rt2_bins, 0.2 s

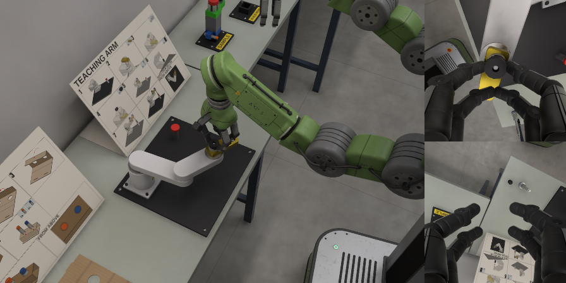R 588 -348 312, 0 1 -100, -25 97 1, 38, tips 18 -27 146, 18 27 147, -18 26 146, -18 -26 147. L 617 72 208, 0 0 -100, 89 -45 -1, 21, tips 20 19 147, 18 -19 147, -18 -6 142, -18 5 142. Base. Camera 417 774 1155, 18 -58 -80, -95 -30 0

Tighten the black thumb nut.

0 128 128 128 128 128 128 179 128 128 128 128 128 128 128 128 128 128 128 128 128 128 128 126 128 124 242 128 128 128 128 128 128 128 128 128 128 128 128 128 128 128
